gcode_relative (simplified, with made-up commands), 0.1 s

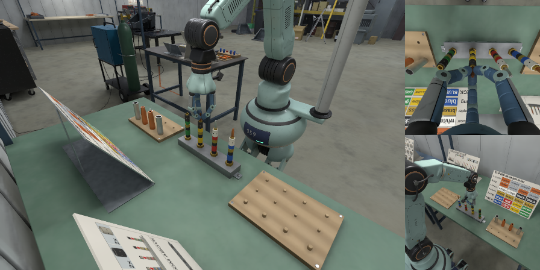R 403 -33 165, 1 0 -100, 49 87 0, 3, tips 0 -9 146, 9 5 146, -8 4 146. Base. Camera 833 404 496, -59 -58 -56, -71 70 2

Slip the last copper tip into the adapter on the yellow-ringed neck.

G91 G1 X0.0 Y0.0 Z0.0 A0.0 B0.0 C0.0 S0.0
M100 (thumb) 0.0 -4.0 2.0
M100 (index) 5.0 3.0 3.0
M100 (middle) -6.0 2.0 3.0
